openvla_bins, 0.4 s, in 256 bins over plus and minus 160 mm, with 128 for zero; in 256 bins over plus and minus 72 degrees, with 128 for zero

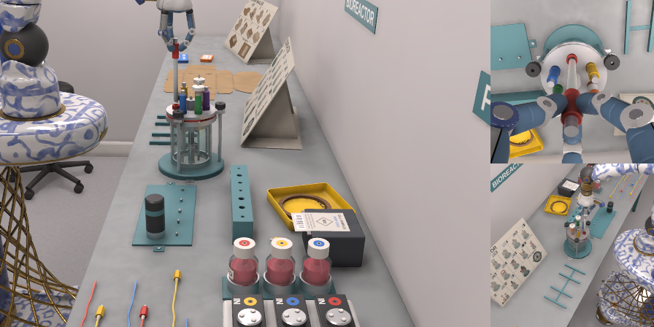R -183 -308 1456, -3 91 40, 55 -32 77, 12, tips 0 -14 146, 11 6 147, -13 7 146. Base. Camera 668, 3 -91 -41

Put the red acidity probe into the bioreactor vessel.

128 134 131 128 128 128 0 128 128 128 128 128 128 128 128 128 128 128 128
